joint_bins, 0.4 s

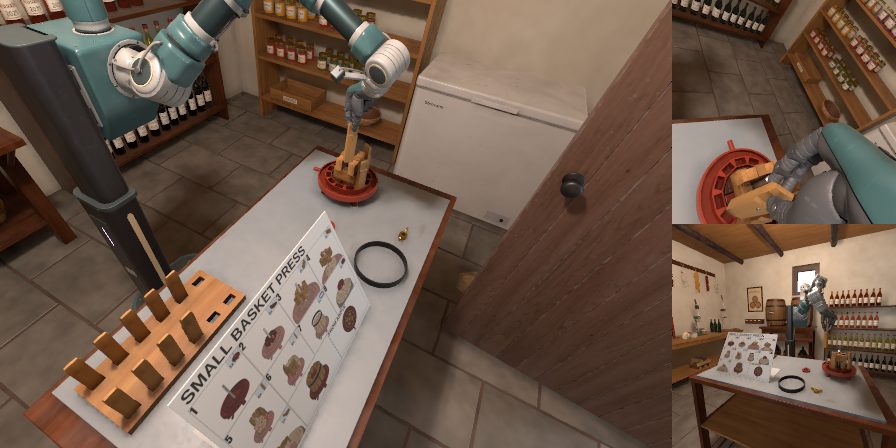R joints 143 27 107 87 58 89 40, 321 -545 1112, 0 1 -100, 73 69 1, 6, tips 15 34 124, 24 56 125, 7 56 125, -10 42 56, -22 42 51. Torso joints 715. Base. Camera -419 -841 1549, 64 27 -72, 46 -88 8

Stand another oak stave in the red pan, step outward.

125 120 128 132 148 115 156 0 128 128 128 128 128 128 128 128 128 128 128 128 128 128 128 128 128 128 128
